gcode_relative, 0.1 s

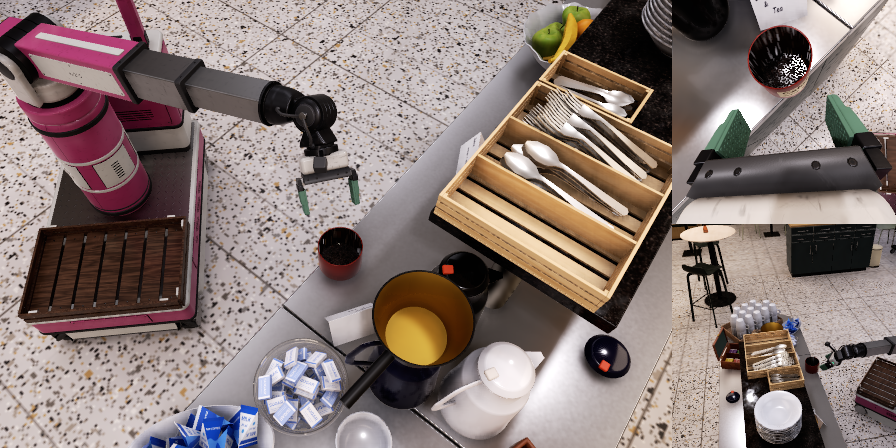R 527 740 97, 69 10 -72, 14 -99 0, 94. Camera 1109 694 950, -53 5 -85, 10 99 0

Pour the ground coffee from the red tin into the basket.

G91 G1 X8.2 Y1.2 Z-8.9
